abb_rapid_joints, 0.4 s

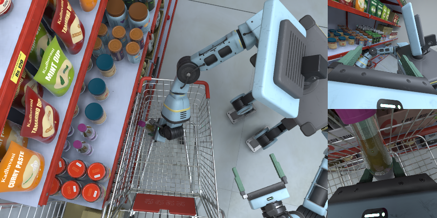R joints 104 13 -124 59 -124 64 119, 617 -236 552, 31 -45 -84, -74 -67 8, 46. L joints 102 33 -19 96 -47 81 -23, 460 140 1219, -23 -97 -7, -97 22 11, 110. Torso joints 321. Camera 737 68 2257, -13 -21 -97, -85 53 0
T_ROB_R: MoveAbsJ [104.0,12.9,-124.3,59.5,-123.7,63.6,119.1], vmax, fine, tool0;
T_ROB_R: g_MoveTo 46.0;
T_ROB_L: MoveAbsJ [101.9,33.3,-18.7,95.9,-46.7,80.6,-23.0], vmax, fine, tool0;
T_ROB_L: g_MoveTo 110.0;
Set_torso [320.7];

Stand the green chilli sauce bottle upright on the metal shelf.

T_ROB_R: MoveAbsJ [113.2,17.5,-123.0,79.5,-129.6,76.1,127.1], vmax, fine, tool0;
T_ROB_R: g_MoveTo 36.1;
T_ROB_L: MoveAbsJ [102.0,33.3,-18.7,96.0,-46.7,80.6,-23.0], vmax, fine, tool0;
